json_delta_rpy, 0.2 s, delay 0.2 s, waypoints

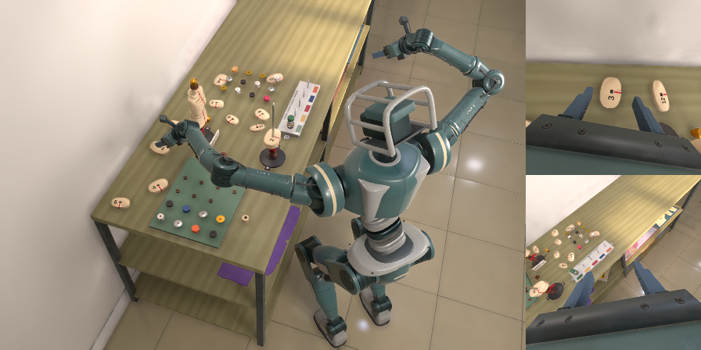R 434 -258 399, 72 13 -68, 17 -99 0, 71. L 652 578 95, 62 37 -69, 51 -86 0, 70. Base. Camera -767 811 1585, 57 -27 -78, -43 -90 0

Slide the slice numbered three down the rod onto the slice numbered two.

{"right": {"position": {"x": -1.1, "y": 0.0, "z": 0.4}, "rotation": {"roll": 0.0, "pitch": 0.0, "yaw": 0.4}, "grip": 0.64}, "left": {"position": {"x": 27.2, "y": 15.8, "z": -36.7}, "rotation": {"roll": 0.1, "pitch": -0.3, "yaw": 2.7}}}
